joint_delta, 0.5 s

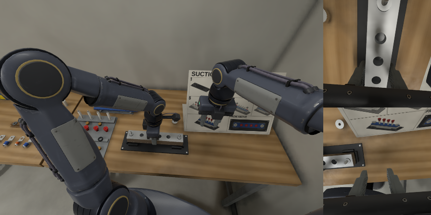R joints -37 28 -4 90 -15 75 23, 420 -22 176, 0 0 -100, 29 -96 0, 40. L joints -3 17 8 122 -30 49 -41, 360 180 47, 0 0 -100, -96 -29 0, 44. Torso joints 445. Base. Camera 47 29 631, 63 24 -74, 36 -93 0

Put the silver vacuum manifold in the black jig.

R500500500501500499500500 L500506498502495492504486 B500500500
